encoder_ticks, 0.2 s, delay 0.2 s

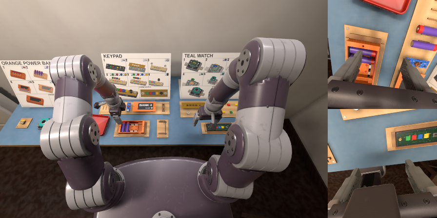R joints 9 13 26 123 0 18 -9, 339 -233 143, 1 0 -100, 0 -100 0, 94. L joints 5 33 29 95 0 24 -98, 443 222 78, 0 0 -100, 100 -5 0, 81. Torso joints 713. Base. Camera 11 -4 796, 54 -3 -84, -6 -100 0
2151,2196,2342,3446,2047,2252,1946,94,2106,2422,2374,3125,2052,2315,930,81,713,0,0,2048

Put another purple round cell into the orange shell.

2151,2196,2342,3446,2046,2252,1947,94,2160,2571,2284,2924,2051,2456,877,82,713,0,0,2048
